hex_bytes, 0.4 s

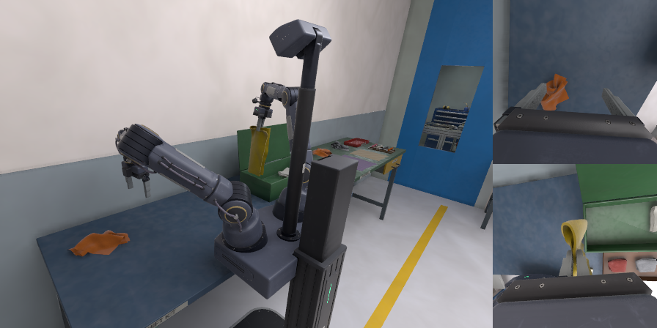R 90 301 1460, -16 99 -4, 69 14 71, 6. L -414 481 970, 5 100 7, 82 0 -57, 110. Base. Camera 1523, 2 33 94, 100 -6 0

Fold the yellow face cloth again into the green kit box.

80481F807800800800F2B81A8007FC8008008000118D12CC801
